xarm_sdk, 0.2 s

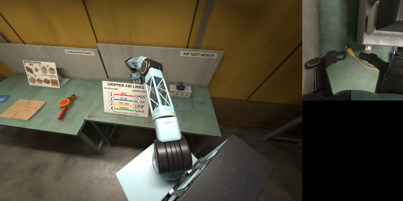R 847 -367 862, -25 -21 -94, -70 71 2, 34, tips 0 -30 158, 30 125 157, 0 28 160, -30 123 158. Base. Camera 2 155 1709, 52 -41 -75, -62 -78 0
arm.set_servo_cartesian([846.8, -367.5, 862.3, 178.5, -19.1, -135.0])
arm.set_gripper_position(189)
arm.move_thumb(0.0, -29.6, 157.6)
arm.move_index(30.3, 125.2, 156.6)
arm.move_middle(0.0, 27.5, 160.4)
arm.move_ring(-30.3, 123.5, 158.1)
base.move(0.0, 0.0, 0.0)

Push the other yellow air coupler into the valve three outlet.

arm.set_servo_cartesian([847.0, -367.6, 852.1, 178.7, -19.1, -134.9])
arm.set_gripper_position(190)
arm.move_thumb(0.0, -29.6, 157.8)
arm.move_middle(0.0, 27.6, 160.3)
arm.move_ring(-30.3, 125.0, 157.1)
